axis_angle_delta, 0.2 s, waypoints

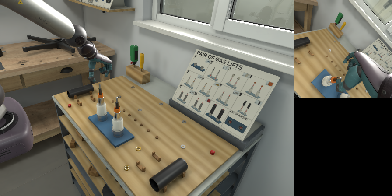R 474 61 233, -1 0 -100, 97 26 -1, 40, tips 16 9 118, 15 84 119, 6 44 75, -10 40 66, -21 39 59. Base. Camera 101 -680 629, 57 64 -52, 77 -64 5

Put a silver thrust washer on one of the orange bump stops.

position: 3.1 3.2 -2.8; rotation: -0.11 -0.88 0.45 0.1; gripper: 2.6; thumb: 0.1 1.2 -1.1; index: 0.1 -1.0 -1.2; middle: 0.0 0.0 0.0; ring: 0.0 0.0 0.0; little: 0.0 0.0 0.0
base: 0.0 0.0 0.0
